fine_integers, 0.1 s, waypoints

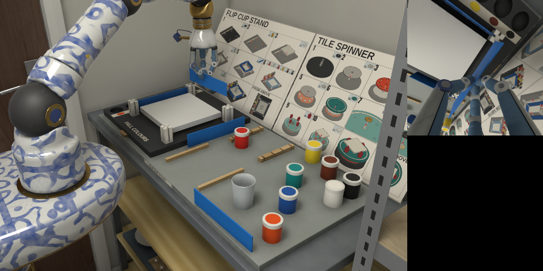R 619 220 148, -2 -6 -100, 100 3 -3, 0, tips 0 -9 146, 5 4 145, -5 3 146. Base. Camera -85 -847 644, 47 73 -49, 83 -56 -3
61854,22024,14848,21630,22418,-951,0,0,-941,14579,517,351,14528,-499,330,14588,0,0,0

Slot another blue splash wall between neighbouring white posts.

61969,22365,13260,21884,22206,-956,3033,0,1475,12903,-2307,-1358,11871,2445,-1484,11815,5,-14,-3
